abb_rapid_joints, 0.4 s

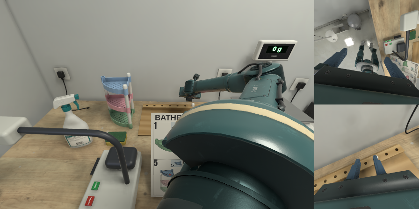R joints 79 100 -109 79 -141 41 89, 300 -809 115, 23 -71 -66, -95 -30 -1, 37. L joints 153 19 -121 78 -33 100 -133, 403 106 517, 0 0 -100, 0 -100 0, 110. Torso joints 499. Base. Head -58 34. Camera 75 -75 565, 43 -70 -57, -85 -52 0
T_ROB_R: MoveAbsJ [79.4,99.6,-109.2,78.8,-140.5,41.3,88.7], vmax, fine, tool0;
T_ROB_R: g_MoveTo 37.1;
T_ROB_L: MoveAbsJ [152.7,18.9,-121.5,78.2,-33.4,100.2,-132.7], vmax, fine, tool0;
T_ROB_L: g_MoveTo 110.0;
Set_torso [498.8];
Set_base [0.0,0.0,0.0];
Set_head [-58.4,34.4];

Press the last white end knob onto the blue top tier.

T_ROB_R: MoveAbsJ [75.9,96.4,-115.2,72.2,-142.4,35.7,98.3], vmax, fine, tool0;
T_ROB_L: MoveAbsJ [152.7,19.0,-121.5,78.2,-33.4,100.2,-132.7], vmax, fine, tool0;
Set_head [-58.3,34.4];
